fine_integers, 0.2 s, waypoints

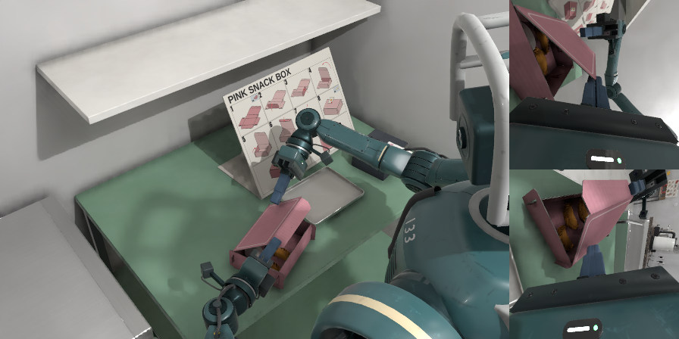R 526 -134 915, -20 79 -58, -14 56 81, 0. L 420 -11 933, 24 -97 0, -29 -7 95, 0. Base. Camera -37 512 1727, 54 -55 -64, -71 -70 0
52627,-13354,91487,3339,-26775,-13756,0,41963,-1147,93265,15851,-458,4310,46,0,0,0

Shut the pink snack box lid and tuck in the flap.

52292,-13384,91122,3343,-26769,-13753,80,41614,-1191,92112,15881,-3319,7124,0,8,14,1
